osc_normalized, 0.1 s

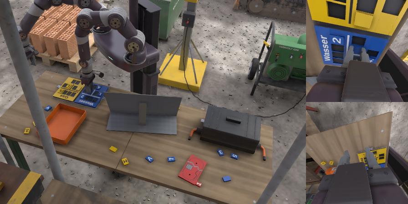R 541 -212 193, -1 0 -100, -85 -53 1, 50. L 278 -3 29, 0 1 -100, -81 -58 0, 24. Base. Camera 832 1311 1270, -46 -56 -69, -80 60 5

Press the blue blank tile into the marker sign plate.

[0.000, 0.000, 0.000, 0.000, 0.000, 0.000, -0.06, 0.028, 0.037, 0.046, -0.003, -0.008, 0.027, -0.06, 0.000, 0.000, 0.000]
